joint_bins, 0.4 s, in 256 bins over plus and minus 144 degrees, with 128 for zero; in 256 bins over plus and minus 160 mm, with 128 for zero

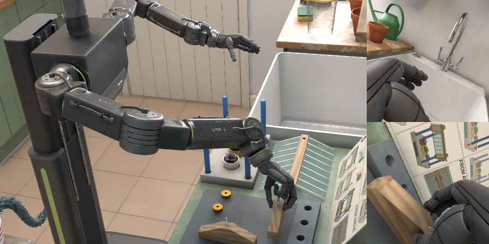R joints 91 28 -112 77 46 -70 57, 658 -226 89, -1 -50 -87, 100 -1 0, 22, tips 13 22 104, 20 57 105, 5 57 105, -8 34 51, -17 33 47. L joints 94 112 -115 131 -9 -19 158, 447 396 206, 70 -58 -43, -68 -73 -12, 81, tips 13 10 103, 18 -89 104, 3 -90 105, -11 -90 102, -24 -88 86. Torso joints 718. Base. Camera 820 -1308 1043, -29 79 -53, 95 29 -8

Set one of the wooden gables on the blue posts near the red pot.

134 129 128 132 132 126 125 21 129 132 126 128 126 127 128 127 127 128 129 126 127 129 126 128 128 128 128 128 128 128 255 128 128 128 128 128 128 128 128 128 128 128 128 128 128 128 128 128 128 128
